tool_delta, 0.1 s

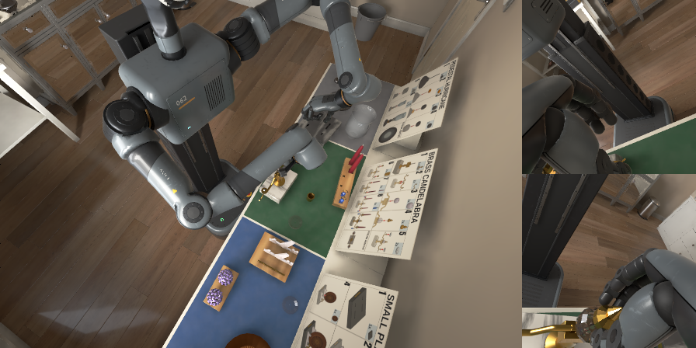R 74 798 450, -1 100 -1, -47 0 88, 27, tips 16 24 124, 25 68 125, 6 68 125, -13 40 66. L 207 726 602, 0 100 1, 96 1 -28, 45, tips 17 -16 124, 26 -77 125, 6 -78 125, -13 -40 67. Base. Camera 996, 0 89 45, 100 0 0

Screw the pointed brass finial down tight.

R499501500500500501498t500503500i499497500m500498500r500500500 L501500500500500500501t500500500i500500500m500500500r500500500 B500500500
